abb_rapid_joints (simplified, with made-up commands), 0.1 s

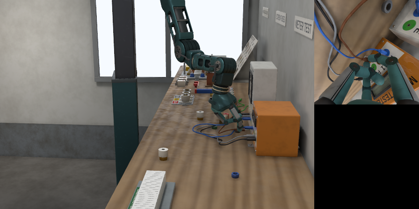R joints 65 22 69 -9 -98 -55, 309 -393 907, 48 -9 -87, 86 -16 49, 19, tips 0 29 105, 11 6 149, -10 6 149. Torso joints 841. Base. Camera -57 -1872 1398, 4 97 -25, 100 -5 -2
MoveAbsJ [65.0,22.0,69.3,-8.8,-97.8,-55.0], v10, fine, tool0;
g_MoveTo 19.3;
Set_thumb [0.0,29.4,105.3];
Set_index [11.1,6.4,149.1];
Set_middle [-10.2,5.9,149.2];
Set_torso [841.2];
Set_base [0.0,0.0,0.0];

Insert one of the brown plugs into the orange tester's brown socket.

MoveAbsJ [64.2,22.8,67.6,-8.9,-96.9,-54.0], v80, fine, tool0;
g_MoveTo 15.8;
Set_thumb [0.0,29.3,106.2];
Set_index [-8.0,-4.6,135.1];
Set_middle [8.7,-5.0,135.7];
Set_base [-0.1,0.0,0.0];
